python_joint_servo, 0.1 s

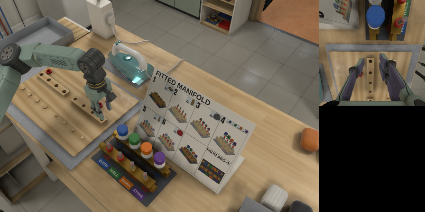R joints -30 109 72 101 67 103 13, 647 -190 124, 0 0 -100, -100 -1 0, 40. Torso joints 616. Base. Camera 260 -825 981, 48 43 -76, 65 -76 -1
arm.servo_j([-0.528, 1.901, 1.256, 1.763, 1.172, 1.795, 0.225])
arm.gripper.move(0.040)
torso.move(0.616)
base.move(0.000, 0.000, 0.000)

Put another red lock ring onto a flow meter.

arm.servo_j([-0.629, 1.859, 1.265, 1.772, 1.216, 1.800, 0.329])
